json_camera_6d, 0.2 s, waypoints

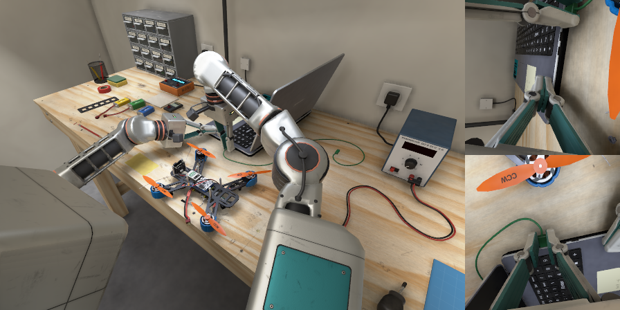R -16 -33 797, 14 70 70, -70 -43 57, 14. L -75 -91 864, 81 -8 59, -26 85 46, 0. Camera 504, -3 -78 -63
{"right": {"position": [-0.016, -0.033, 0.797], "rotation": [-0.705, 0.566, -0.427, -0.695, -0.433, 0.574], "gripper": 0.014}, "left": {"position": [-0.075, -0.091, 0.864], "rotation": [0.534, 0.523, -0.664, -0.256, 0.849, 0.462], "gripper": 0.000}}

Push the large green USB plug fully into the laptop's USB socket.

{"right": {"position": [-0.007, -0.039, 0.804], "rotation": [-0.707, 0.582, -0.402, -0.689, -0.440, 0.576], "gripper": 0.000}, "left": {"position": [-0.076, -0.077, 0.874], "rotation": [0.525, 0.525, -0.670, -0.290, 0.850, 0.439], "gripper": 0.000}}
